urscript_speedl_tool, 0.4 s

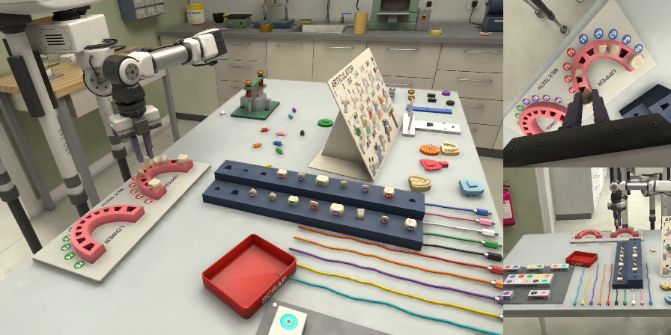R -301 417 775, 2 100 1, 79 -2 61, 18. Base. Camera 531, -3 52 86, 100 5 0

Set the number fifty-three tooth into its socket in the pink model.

speedl(in_tool([0.020, -0.025, 0.020, 0.01, -0.02, 0.19]), a=5)
rq_move(255)
set_base([0.000, 0.000, 0.000])
